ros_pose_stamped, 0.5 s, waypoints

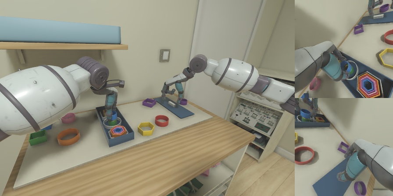R 832 -269 968, -1 0 -100, 86 51 -1, 47, tips 21 12 153, 21 104 155, 9 54 93. L 820 92 961, 0 1 -100, -89 46 1, 26, tips 21 -25 153, 22 -88 154, 9 -56 79. Base. Camera 253 195 1288, 81 -42 -40, -45 -89 4
right_pose: {position: {x: 0.8317, y: -0.2686, z: 0.9676}, orientation: {x: -0.494, y: -0.870, z: 0.002, w: 0.003}}
right_gripper: {position: 0.0467}
right_thumb: {thumb_x: 0.0215, thumb_y: 0.0119, thumb_z: 0.1534}
right_index: {index_x: 0.0211, index_y: 0.1039, index_z: 0.1549}
right_middle: {middle_x: 0.0086, middle_y: 0.0541, middle_z: 0.0926}
left_pose: {position: {x: 0.8202, y: 0.0920, z: 0.9607}, orientation: {x: -0.521, y: 0.853, z: 0.006, w: 0.002}}
left_gripper: {position: 0.0263}
left_thumb: {thumb_x: 0.0213, thumb_y: -0.0253, thumb_z: 0.1531}
left_index: {index_x: 0.0221, index_y: -0.0882, index_z: 0.1544}
left_middle: {middle_x: 0.0089, middle_y: -0.0557, middle_z: 0.0789}
base: {forward: 0.0000, left: 0.0000, turn_left: 0.000}

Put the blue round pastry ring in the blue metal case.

right_pose: {position: {x: 0.8705, y: -0.4029, z: 0.9566}, orientation: {x: -0.500, y: -0.866, z: 0.005, w: 0.004}}
right_thumb: {thumb_x: 0.0216, thumb_y: 0.0114, thumb_z: 0.1534}
right_index: {index_x: 0.0211, index_y: 0.1045, index_z: 0.1549}
right_middle: {middle_x: 0.0086, middle_y: 0.0541, middle_z: 0.0927}
left_pose: {position: {x: 0.8196, y: 0.0914, z: 0.9611}, orientation: {x: -0.521, y: 0.854, z: 0.006, w: 0.001}}
left_gripper: {position: 0.0111}
left_thumb: {thumb_x: 0.0222, thumb_y: -0.0358, thumb_z: 0.1515}
left_index: {index_x: 0.0231, index_y: -0.0776, index_z: 0.1526}
left_middle: {middle_x: 0.0089, middle_y: -0.0557, middle_z: 0.0788}
base: {forward: 0.0001, left: 0.0001, turn_left: 0.000}
